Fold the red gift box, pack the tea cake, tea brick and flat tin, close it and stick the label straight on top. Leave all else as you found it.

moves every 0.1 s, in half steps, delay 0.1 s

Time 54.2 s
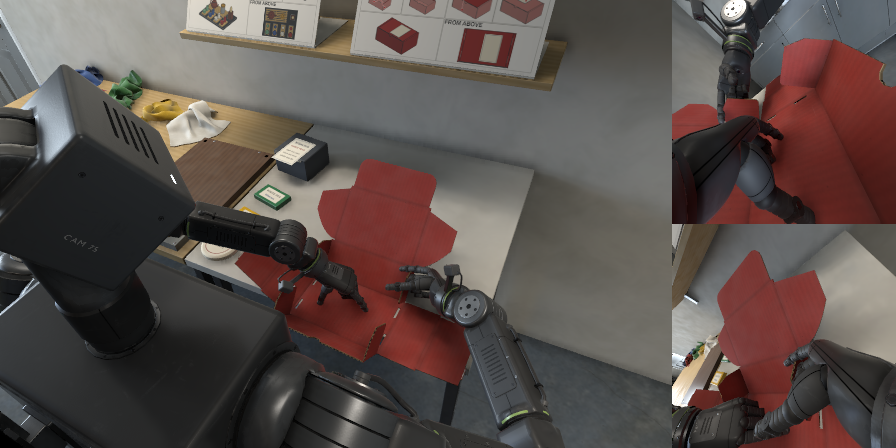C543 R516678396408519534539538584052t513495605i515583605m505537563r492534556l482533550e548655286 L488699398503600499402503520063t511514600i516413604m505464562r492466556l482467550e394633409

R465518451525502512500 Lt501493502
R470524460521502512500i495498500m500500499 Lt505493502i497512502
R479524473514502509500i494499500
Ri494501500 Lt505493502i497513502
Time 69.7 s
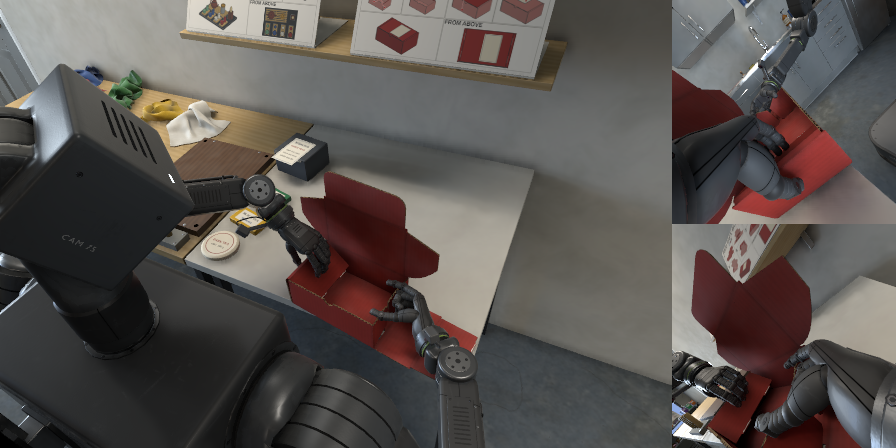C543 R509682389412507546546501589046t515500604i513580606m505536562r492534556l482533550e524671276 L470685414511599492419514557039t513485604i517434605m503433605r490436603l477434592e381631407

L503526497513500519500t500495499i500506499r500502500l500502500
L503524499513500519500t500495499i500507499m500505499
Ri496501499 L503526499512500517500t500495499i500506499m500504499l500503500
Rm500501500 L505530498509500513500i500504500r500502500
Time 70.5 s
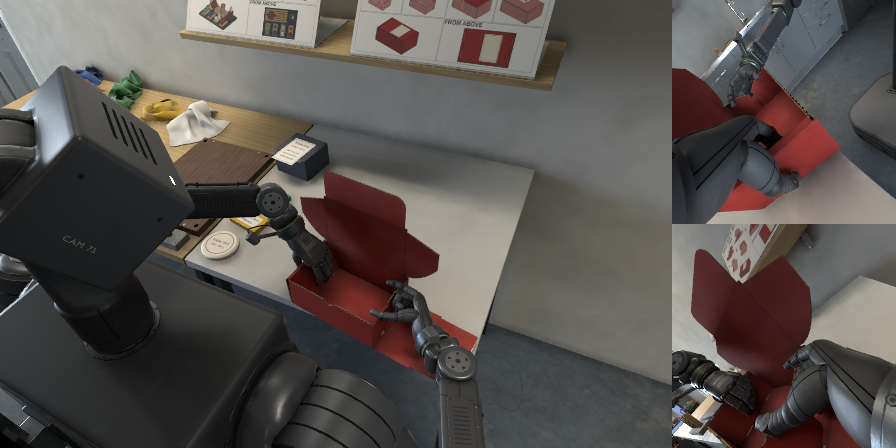C543 R509682389412507546546501589046t515499604i513580606m505537562r492534556l482533550e524671276 L471693414496600502419495558027t513479604i518440605m503438604r490440602l477441592e387630409

Ri496500499m500500501 Lt501491498i500505499m500503500l500502500
Lt501490498i500505499m500503500l500502500
Rt481497497i496501499 Lt501493499i500503500m500501500
Ri496502499 Lt500496499i500501500
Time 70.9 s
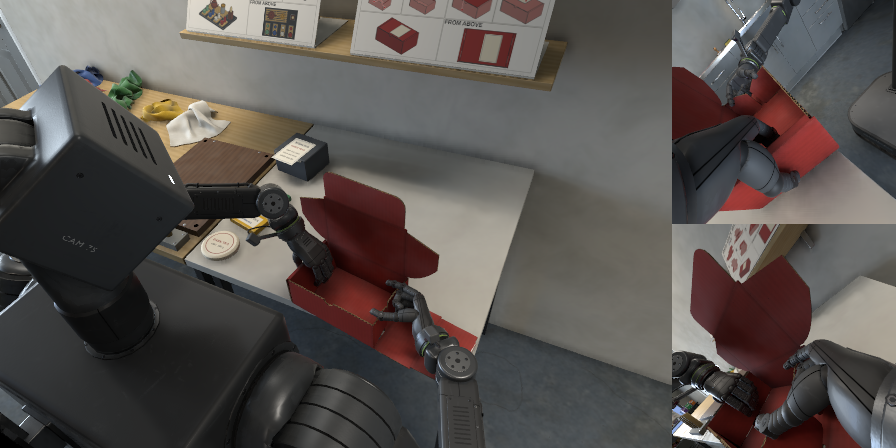C543 R509682389412507546546501589045t515500604i513579606m505537562r492534556l482533550e524671276 L470693414496600502419495558021t513477604i518443605m503442604r490441601l477443592e387630409

L503502499t501487497i500505499m500502500r500501500
L500504500496500494500t502484495i500507498m500503499
L498504504493500490500t502482494i500508498m500504499l500502500
L497504503491500487500t502481494i500508498m500504499r500501500
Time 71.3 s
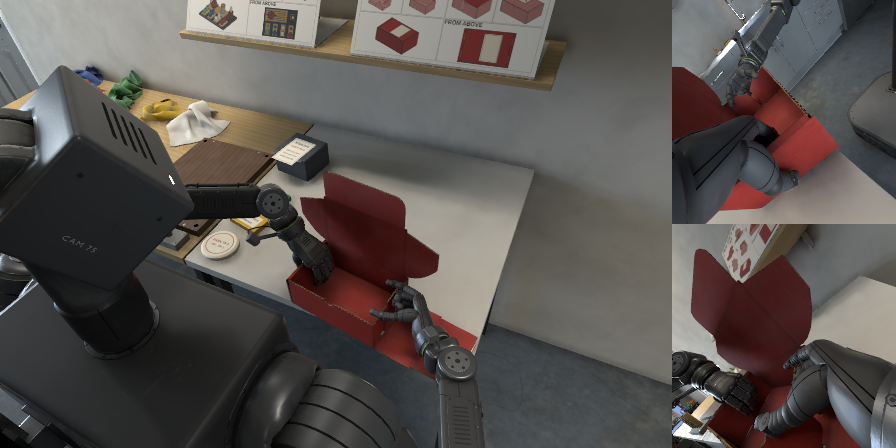C543 R509682389412507546546500589046t516499604i513580606m505537563r492534556l482533550e524671276 L470693414496600502419495558019t513476604i518445605m503443604r490442601l477444592e386630409

Rt482497497 L497504503491500487500t502482494i499508498r500501500
L497504501491500487500t502482494i499508498m500503499l500502500
Rm500499500 L497504501491500487500t502482493i499509497m500504499r500502500
L497504501489500486500i500511497m500505499l500502500
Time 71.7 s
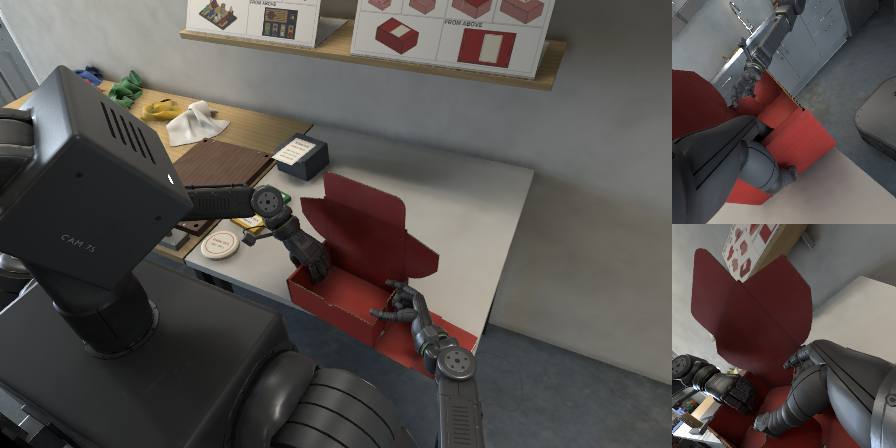C543 R509682389412507546546500589046t516499604i513580606m505537563r492534556l482533550e524671276 L469694415503600497419504558011t513470602i517447604m503446604r490443601l476446592e383632408

L499506502491500487500t503482493i500512496r500502500
L500506500492500490500t503482493r500502500l500502500
L503506499494500493500t503482492i500510496m500503499r500502500
Rm500501499 Lt503481492i500512496m500504499r500502500l501502500
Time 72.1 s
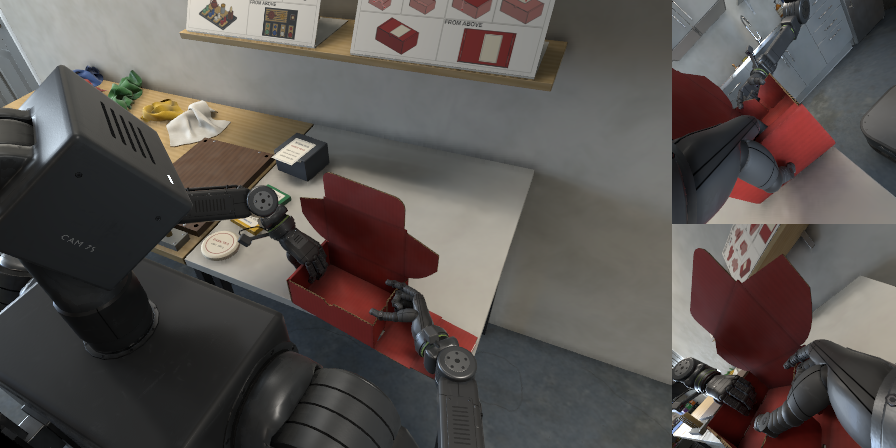C543 R509682389412507546546500589046t516499604i513580606m505536563r492534556l482533550e524671276 L469694415510599493419512557004t513467601i517450604m503449603r490445601l476448592e382634407

L504510495501500503500t503480491m501505498r500502500l501503499
Rt483497497 L506514496509500513500t503479490i499513495r500502500
L507518494518500524500t503478490i499514494r500503500
L507522494523500532500t503477489m500505498e532474517
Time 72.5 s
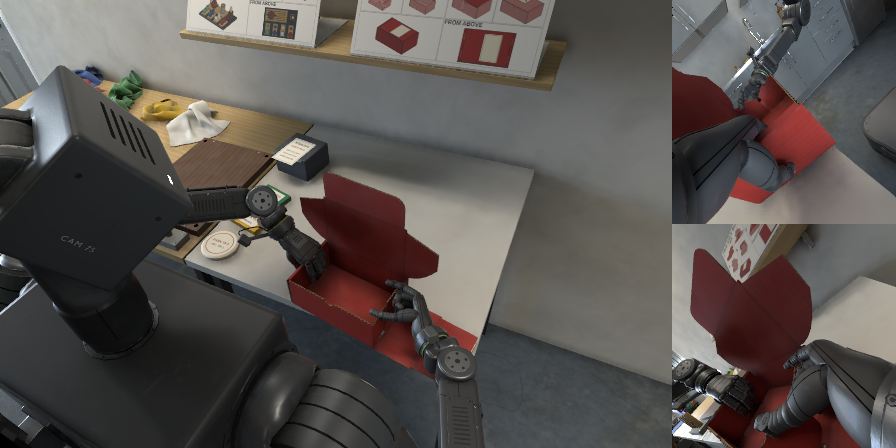C543 R509682389412507546546500589046t516500604i513580606m505537562r492534556l482533550e524671276 L469694415507600494419509558004t513466602i518451604m504450603r490448601l477449592e383633407

Rt483496497m500500501 L508524493525500536500t503476487r500503499
L507526494526500539500t504474486i498514494r500503499
Ri495501499 L505526494524500533500
L503524497516500523500t504471484i498514494m500505499
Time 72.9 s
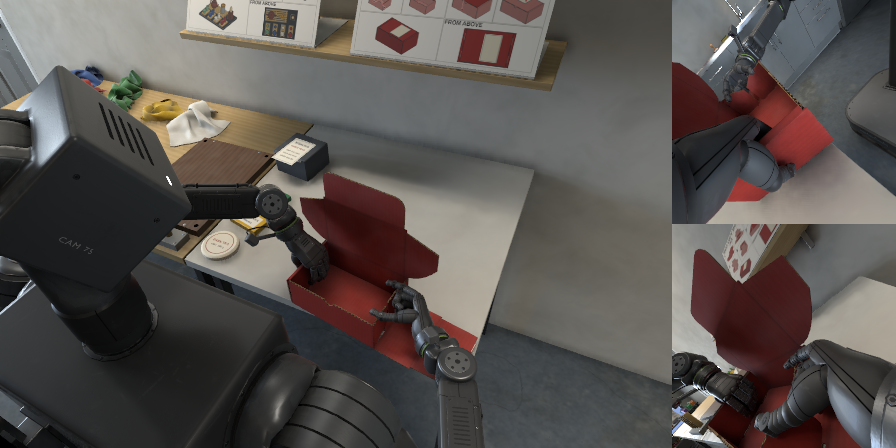C543 R509682389412507546546500589045t516500604i513580606m505537562r492534556l482533550e524671276 L469695415489599507419487557004t513468602i519452603m504451602r490450601l477451591e389628410

Lt504470483i498514494r500502500
Lt505469481i498514494
Rt484495497 Lt505468480m500505498r500502500l500501500
Ri496500499 Lt505467479i500515493r501503499
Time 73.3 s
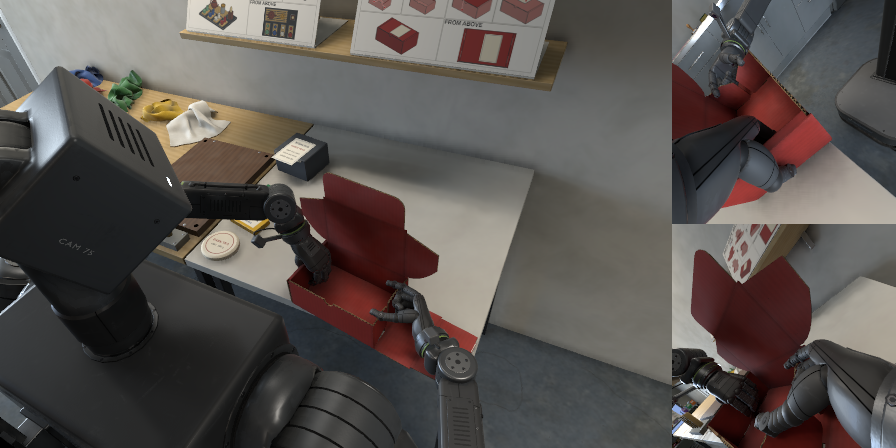C543 R509682389412507546546500589045t516500604i513580606m505537563r492534556l482533550e524671276 L469695415483598513420479556004t513468602i516453603m504451603r489451601l477451591e391628411

Rm500499500
Lt506466478i502516493r501504499
Ri496501500
Ri496501500
Rt484495498i496500500
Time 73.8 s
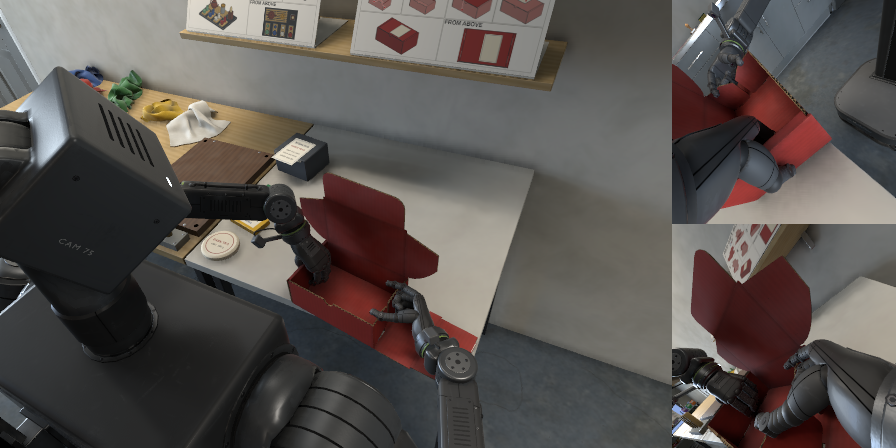C543 R509682389412507546546500589045t516500604i513580606m505536563r492534556l482533550e524671276 L469695415482598513420478556004t513468602i517453603m503452602r490452601l477452591e391628411

Rt485495498
Ri497500499m500501500
Ri497501499
hold
Rt485496497i496502499
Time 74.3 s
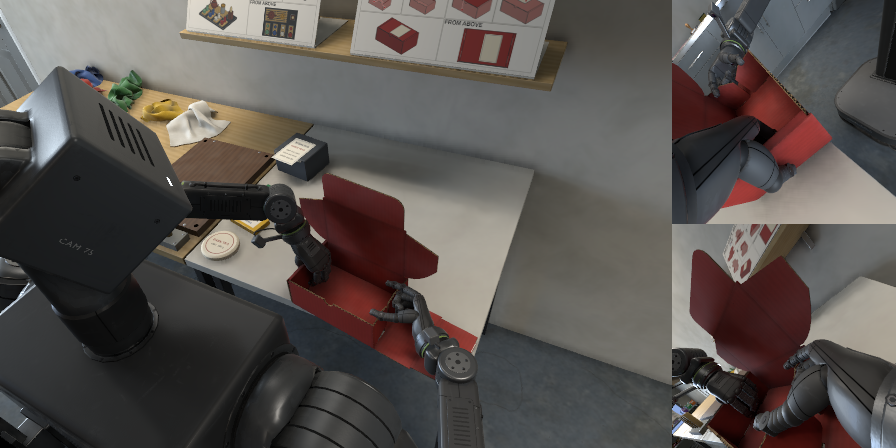C543 R509682389412507546546500589045t517500604i513580606m505537562r492534556l482533550e524671276 L469695415483598513420478556004t513469602i518453603m503452602r490452601l477452591e391628411

hold
Rt486495497
Rt486495498
hold
Rt486495498i496502499
hold
Rt487495498
hold
hold
Rt487495498
hold
Ri497502499
Rt488495498
hold
hold
Rt488495498
hold
Rt489495498i496501499
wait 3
Rt488495498
Rt489494499
Rt488495498
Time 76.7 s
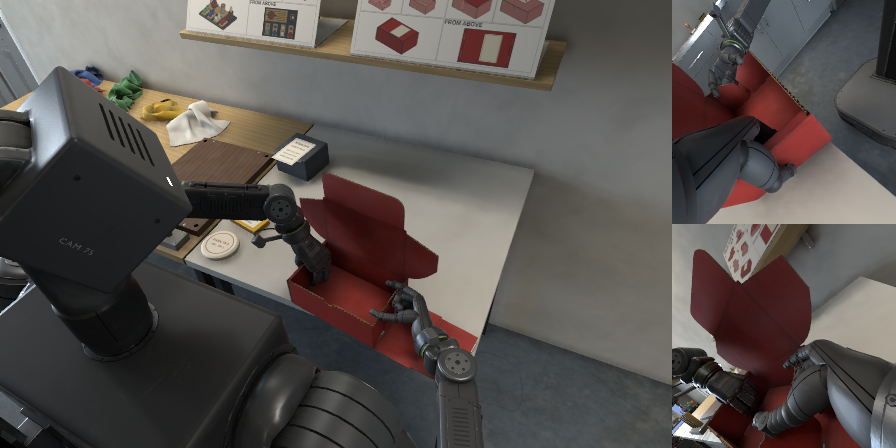C543 R509683388412507546546500589046t518499604i513580606m505537563r492534556l482533550e524671276 L469695415483598513420478556004t513469602i518453603m503452602r490452601l477452591e391628411

Rt490495499i496501499
hold
Rt490495499i495501499
Ri495501500
Ri495500500
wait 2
Rt491496499i496500499m500499500
Ri496501499
Ri495502499
Rt491496499
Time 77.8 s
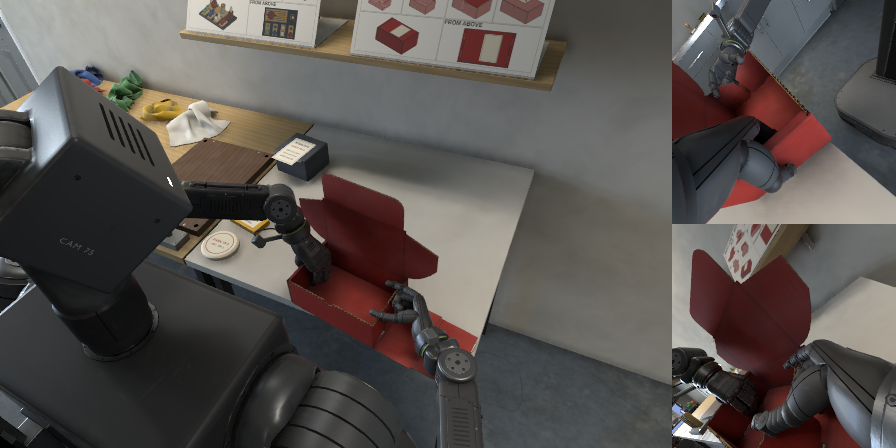C543 R509683388412507546546499589048t519498604i513582606m505536563r492534556l482533550e524671276 L469695415483598513420478556004t513469602i518453603m503452602r490452601l477452591e391628411

Ri495502499
Ri495501498m500501499
Ri495502498
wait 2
Rm500500501
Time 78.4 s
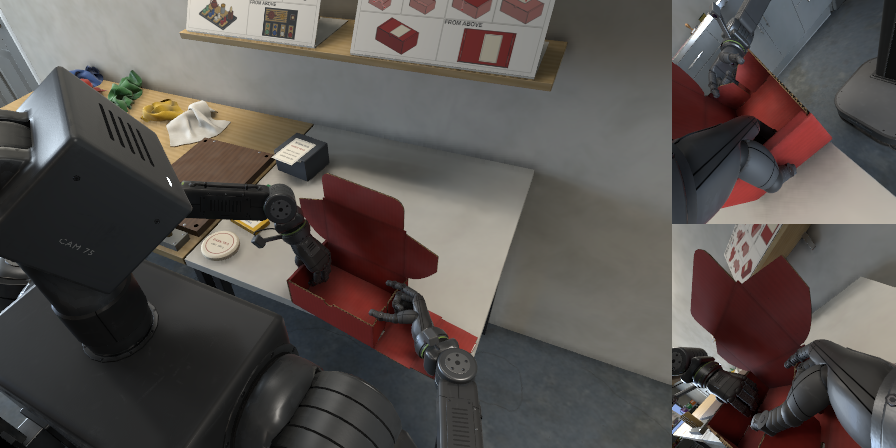C543 R509683388412507546546499589048t519498604i513582605m505537562r492534556l482533550e523671276 L469695415483598513420478556004t513468602i518453603m503452602r490452601l477452591e391628411

hold
Ri495502499
hold
Ri495501499
Rt490496499i495500499
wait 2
Rt490496498
Ri495501499
hold
Ri495500499
